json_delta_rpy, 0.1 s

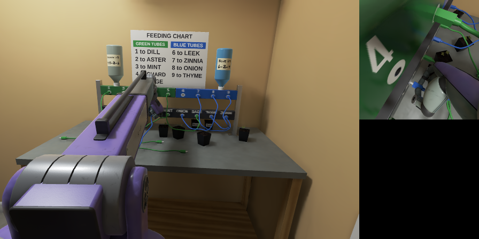R 778 349 107, 15 59 -79, 39 -77 -50, 0, tips 18 36 105, 20 57 103, 7 31 74, -8 28 69, -17 29 62. Base. Camera -114 -226 402, 88 39 -28, 42 -91 3

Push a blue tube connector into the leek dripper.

{"arm": {"position": {"x": 1.2, "y": 1.7, "z": 0.1}, "grip": 0.01}}
